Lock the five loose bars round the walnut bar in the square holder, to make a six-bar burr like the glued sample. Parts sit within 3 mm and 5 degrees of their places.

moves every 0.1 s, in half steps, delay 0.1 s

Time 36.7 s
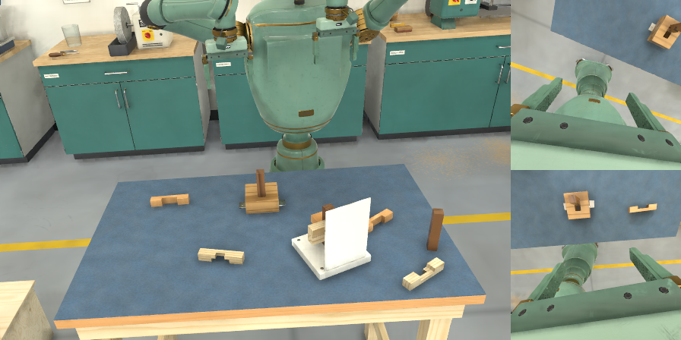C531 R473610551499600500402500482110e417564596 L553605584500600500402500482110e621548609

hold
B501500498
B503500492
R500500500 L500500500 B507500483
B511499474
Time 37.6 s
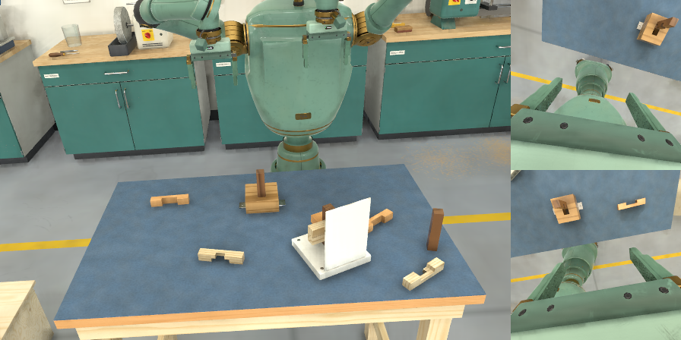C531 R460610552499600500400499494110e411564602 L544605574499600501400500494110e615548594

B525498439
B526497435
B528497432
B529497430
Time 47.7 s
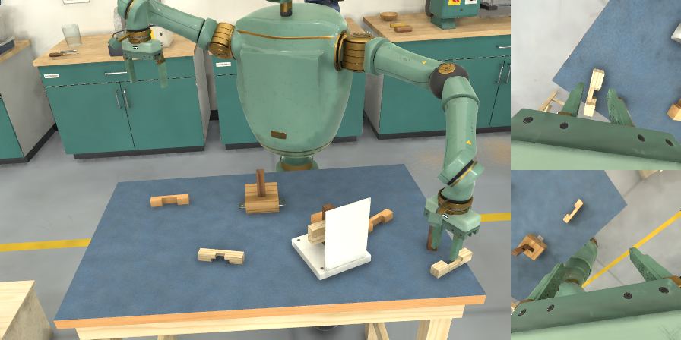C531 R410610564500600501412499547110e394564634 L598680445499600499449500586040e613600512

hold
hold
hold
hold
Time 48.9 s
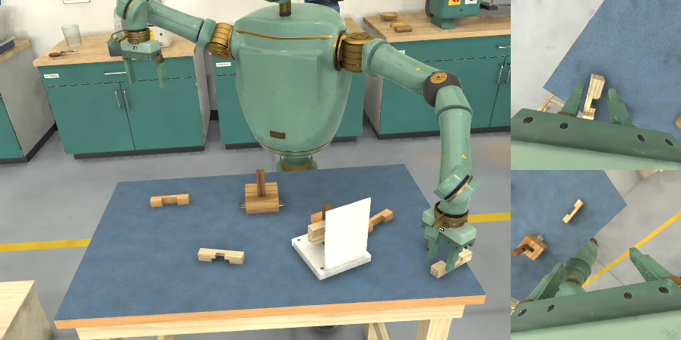C531 R410610564500600501412500547110e394564634 L598691445500600501449499586040e609606510

L500510500
L500502500
hold
L500500500500500500460
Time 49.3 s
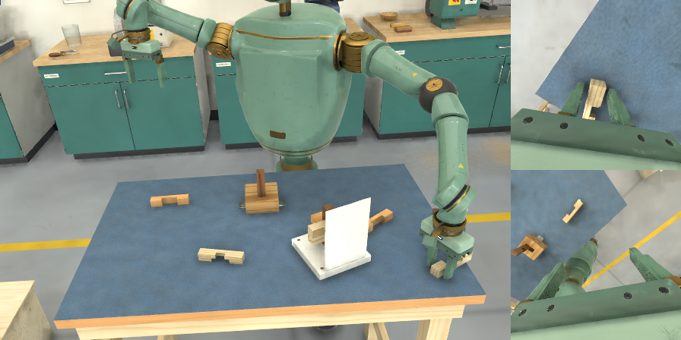C531 R410610564500600501412500547110e394564634 L598696445500600500449500586040e607608509

hold
hold
hold
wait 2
L500474502
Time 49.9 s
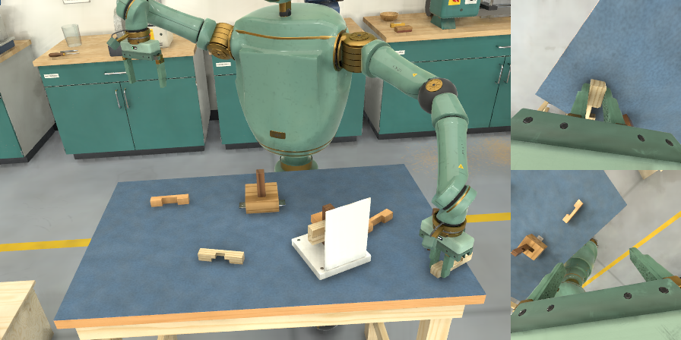C531 R410610564500600501412500547110e394564634 L598696445500600500449500586023e607608509

L500446502
L502412500500502500500
L500390502500504500500e531446514
L494376506500506500500
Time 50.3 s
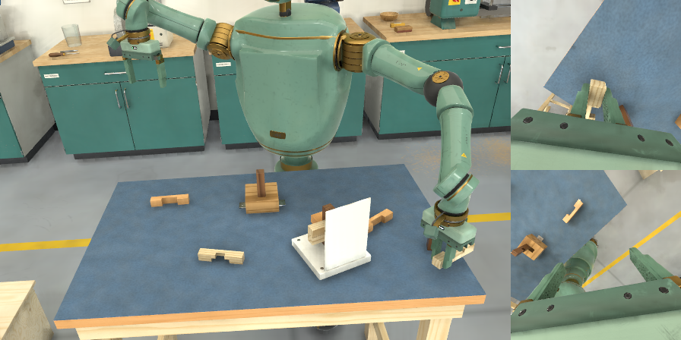C531 R410610564500600501412500547110e394564634 L598686445500600500450500587023e611603511

L483374513502508500500
L468378524502508500500
L451386535502508500500
L432406549502508498500
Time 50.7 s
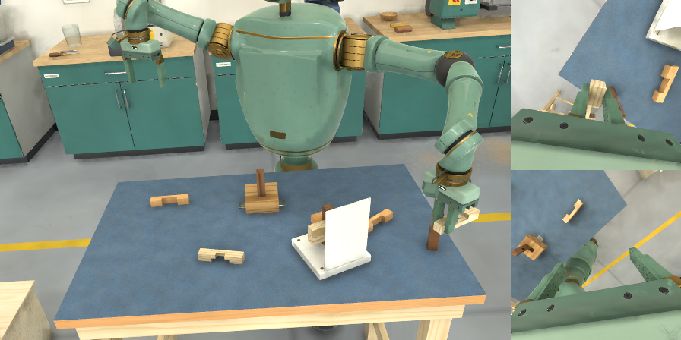C531 R410610564500600501412500547110e394564634 L594660447499600499454500589023e618593515

L418424560502510498500
L405448570502510500500e501472508
L399466575502510500500
L394482579502510500500
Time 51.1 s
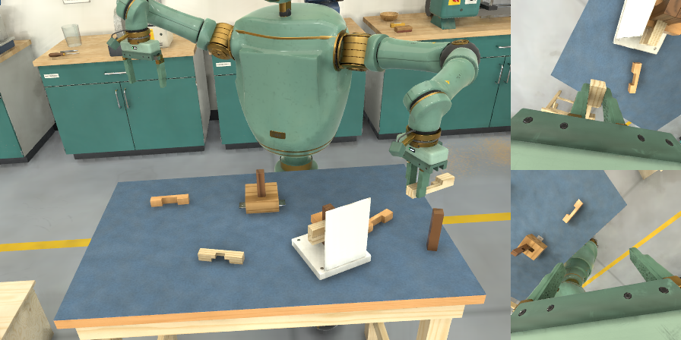C531 R410610564500600501412500547110e394564634 L579644459500600499460501592023e621588518

L392490579502512500500
L390492579502512502500
L390492579502512502500
L392494581502512502500
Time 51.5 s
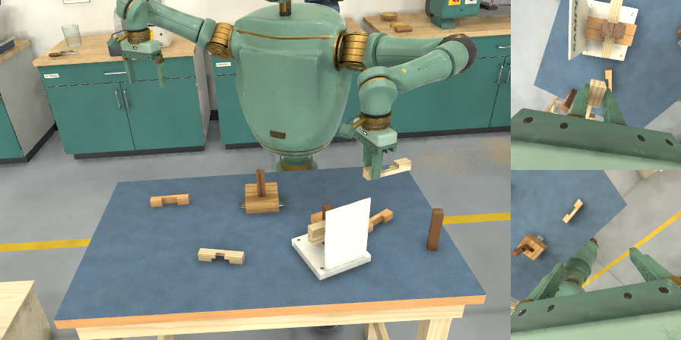C531 R410610564500600501412499547110e394564634 L557641475501600499467501595023e617584516

L392494581502510500500e436462472
L392494579502510500500
L392492579502512502500
L392494581502512502500
